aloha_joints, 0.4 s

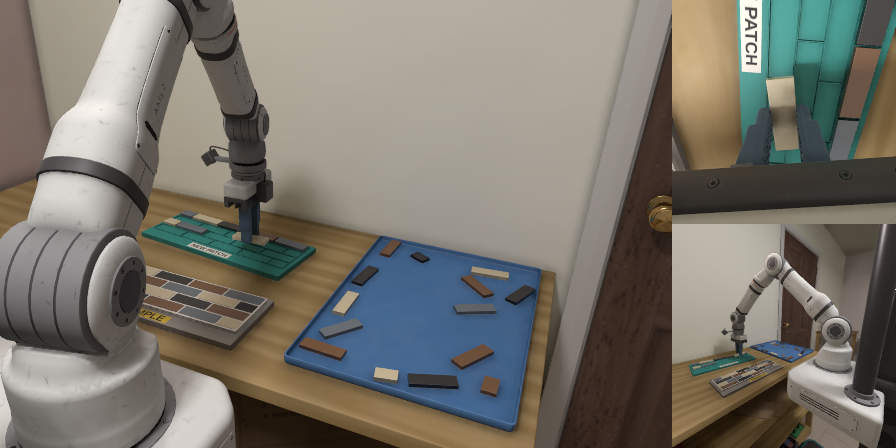R joints -15 42 98 -1 40 -79, 604 140 58, 0 -1 -100, 100 6 0, 21. Torso joints 548. Base. Camera -263 -399 549, 84 34 -42, 39 -92 4
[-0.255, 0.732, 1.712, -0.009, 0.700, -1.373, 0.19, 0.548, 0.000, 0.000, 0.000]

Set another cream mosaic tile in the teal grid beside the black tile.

[-0.369, 0.837, 1.530, -0.002, 0.770, -1.144, 0.00, 0.548, 0.000, 0.000, 0.001]
